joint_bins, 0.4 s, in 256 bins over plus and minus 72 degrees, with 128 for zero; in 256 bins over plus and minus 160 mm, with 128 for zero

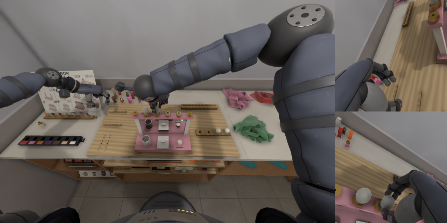R joints 118 3 -113 104 77 -77 116, 492 53 1071, 0 1 -100, 97 -23 0, 22, tips 15 27 124, 24 65 125, 6 64 125, -11 43 56, -22 42 51. L joints 105 68 -113 88 120 -51 -42, 562 357 1034, 1 0 -100, -64 77 0, 35, tips 16 -22 124, 23 -72 125, 6 -72 125, -10 -40 66, -21 -39 59. Torso joints 746. Base. Head 0 48. Camera 128 1 1455, 67 0 -74, 0 -100 0

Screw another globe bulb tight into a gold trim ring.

115 120 139 111 135 95 154 19 128 128 128 128 128 128 128 128 128 128 128 128 128 128 128 128 128 128 128 128 128 128 93 128 128 128 128 128 128 128 128 128 128 128 128 128 128 128 127 128 128 128 128 128
